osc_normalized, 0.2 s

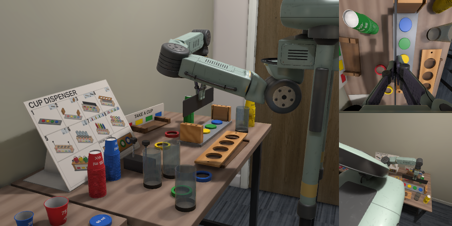R 601 -259 162, 0 0 -100, -100 4 0, 3. Base. Camera 44 1181 507, 42 -87 -26, -90 -44 -1

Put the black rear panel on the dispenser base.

[-0.001, -0.001, -0.047, 0.006, 0.008, 0.000, 1.00, 0.000, 0.000, 0.000]
